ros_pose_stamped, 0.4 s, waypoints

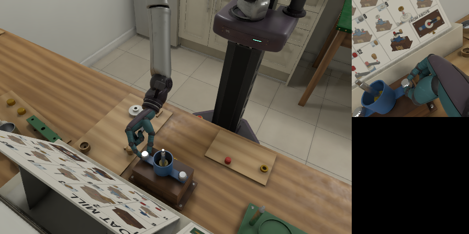R 687 -46 103, 54 67 -50, 77 -63 -1, 6, tips 13 33 122, 15 62 125, 7 45 62, -10 43 56, -22 41 51. Base. Camera 1005 242 730, -58 -33 -74, -52 85 3
pose: {position: {x: 0.6872, y: -0.0461, z: 0.1034}, orientation: {x: -0.785, y: -0.369, z: -0.449, w: 0.217}}
gripper: {position: 0.0060}
thumb: {thumb_x: 0.0128, thumb_y: 0.0328, thumb_z: 0.1224}
index: {index_x: 0.0153, index_y: 0.0624, index_z: 0.1251}
middle: {middle_x: 0.0068, middle_y: 0.0451, middle_z: 0.0622}
ring: {ring_x: -0.0101, ring_y: 0.0429, ring_z: 0.0559}
little: {little_x: -0.0216, little_y: 0.0415, little_z: 0.0513}
base: {forward: 0.0000, left: 0.0000, turn_left: 0.000}

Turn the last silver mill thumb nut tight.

pose: {position: {x: 0.6906, y: -0.0426, z: 0.1019}, orientation: {x: -0.784, y: -0.368, z: -0.451, w: 0.213}}
gripper: {position: 0.0065}
thumb: {thumb_x: 0.0129, thumb_y: 0.0306, thumb_z: 0.1225}
index: {index_x: 0.0155, index_y: 0.0646, index_z: 0.1251}
middle: {middle_x: 0.0068, middle_y: 0.0452, middle_z: 0.0622}
ring: {ring_x: -0.0103, ring_y: 0.0432, ring_z: 0.0555}
little: {little_x: -0.0212, little_y: 0.0415, little_z: 0.0514}
